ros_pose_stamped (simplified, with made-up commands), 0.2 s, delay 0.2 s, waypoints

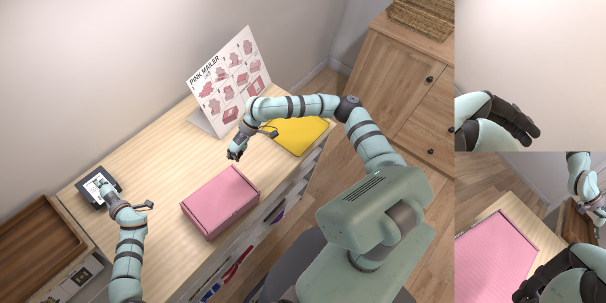R 493 -99 196, 0 0 -100, 12 99 0, 0, tips 12 35 104, 18 42 105, 3 42 105. L 717 287 199, 71 1 -71, -71 -2 -71, 30, tips 13 -18 104, 17 -61 106, 4 -61 105. Base. Camera 102 321 1131, 39 -37 -84, -71 -71 -2
right_pose: {position: {x: 0.4932, y: -0.0995, z: 0.1964}, orientation: {x: 0.062, y: 0.998, z: -0.001, w: 0.001}}
right_gripper: {position: 0.0000}
right_thumb: {thumb_x: 0.0120, thumb_y: 0.0349, thumb_z: 0.1043}
right_index: {index_x: 0.0181, index_y: 0.0421, index_z: 0.1054}
right_middle: {middle_x: 0.0033, middle_y: 0.0419, middle_z: 0.1049}
left_pose: {position: {x: 0.7172, y: 0.2870, z: 0.1994}, orientation: {x: -0.660, y: 0.646, z: -0.270, w: 0.272}}
left_gripper: {position: 0.0300}
left_thumb: {thumb_x: 0.0128, thumb_y: -0.0181, thumb_z: 0.1043}
left_index: {index_x: 0.0173, index_y: -0.0607, index_z: 0.1057}
left_middle: {middle_x: 0.0036, middle_y: -0.0608, middle_z: 0.1052}
base: {forward: 0.0000, left: 0.0000, turn_left: 0.000}

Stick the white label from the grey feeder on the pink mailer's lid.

right_pose: {position: {x: 0.4946, y: -0.0996, z: 0.1548}, orientation: {x: 0.062, y: 0.998, z: -0.001, w: 0.001}}
right_gripper: {position: 0.0010}
right_thumb: {thumb_x: 0.0127, thumb_y: 0.0383, thumb_z: 0.1032}
right_index: {index_x: 0.0170, index_y: 0.0389, index_z: 0.1043}
right_middle: {middle_x: 0.0034, middle_y: 0.0418, middle_z: 0.1050}
left_pose: {position: {x: 0.7188, y: 0.2869, z: 0.1550}, orientation: {x: -0.660, y: 0.646, z: -0.270, w: 0.272}}
left_gripper: {position: 0.0303}
left_thumb: {thumb_x: 0.0128, thumb_y: -0.0180, thumb_z: 0.1043}
left_index: {index_x: 0.0173, index_y: -0.0608, index_z: 0.1057}
left_middle: {middle_x: 0.0036, middle_y: -0.0615, middle_z: 0.1052}
base: {forward: 0.0000, left: -0.0002, turn_left: 0.000}
